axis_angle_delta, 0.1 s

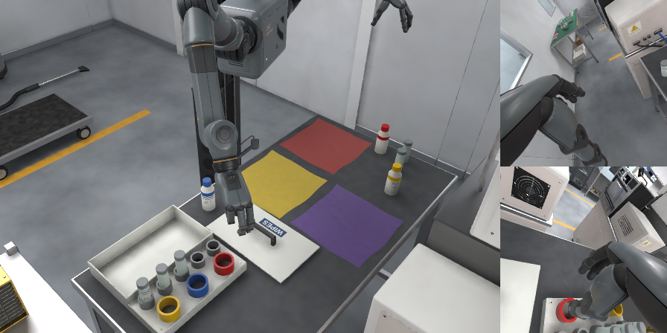R 331 -718 193, -2 0 -100, 69 -73 -1, 48, tips 17 15 124, 26 79 125, 6 79 124, -13 40 67. L 478 266 360, -1 0 -100, -100 0 1, 96, tips 17 13 122, 29 -106 123, 6 -107 125, -18 -107 121. Base. Camera 700 -1469 1039, -32 71 -63, 91 41 0

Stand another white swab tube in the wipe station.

right position: 3.5 3.5 -0.2; rotation: 0.10 -0.23 0.97 4.0; gripper: 4.8; thumb: 0.0 0.0 0.0; index: 0.0 0.0 0.0; middle: 0.0 0.0 0.0; ring: 0.0 0.0 0.0
left position: 0.0 0.0 0.0
base: 0.0 0.0 0.0
